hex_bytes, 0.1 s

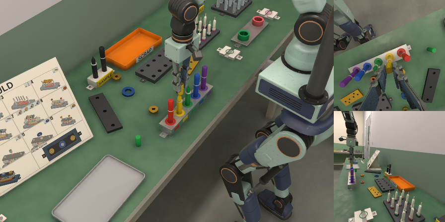R 52 887 1025, 0 100 0, -68 0 -73, 17. Base. Camera 1051, 1 70 71, 100 -1 0

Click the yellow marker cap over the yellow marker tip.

7FD804822800800800EF4800800800
